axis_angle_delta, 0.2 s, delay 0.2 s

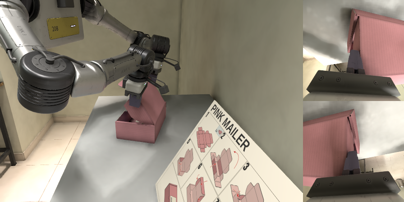R 396 -108 164, -18 16 -97, -5 -99 -15, 0. L 403 132 165, -18 -15 -97, 0 -99 16, 0. Base. Camera 616 -825 483, -20 90 -38, 98 22 0

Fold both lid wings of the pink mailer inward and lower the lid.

right position: -2.1 -0.4 -3.3; rotation: -0.06 -0.98 -0.18 2.2
left position: -2.1 0.5 -3.2; rotation: -0.03 -1.00 0.09 2.2
base: 0.0 0.0 0.0
